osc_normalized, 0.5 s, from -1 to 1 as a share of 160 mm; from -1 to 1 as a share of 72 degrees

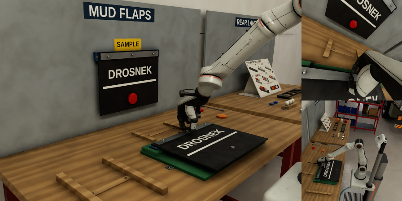R 623 -46 46, 1 0 -100, 91 -42 1, 2, tips 24 50 154, 25 85 157, 9 62 103, -14 57 91, -31 56 82. Base. Camera -71 893 460, 68 -70 -23, -72 -70 1

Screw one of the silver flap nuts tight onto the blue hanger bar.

[-0.001, -0.002, 0.002, 0.002, -0.001, -0.121, 1.00, -0.003, -0.022, 0.003, 0.005, -0.067, -0.002, 0.001, -0.001, 0.017, 0.000, 0.000, 0.017, 0.004, 0.000, 0.013, 0.000, 0.000, 0.000]
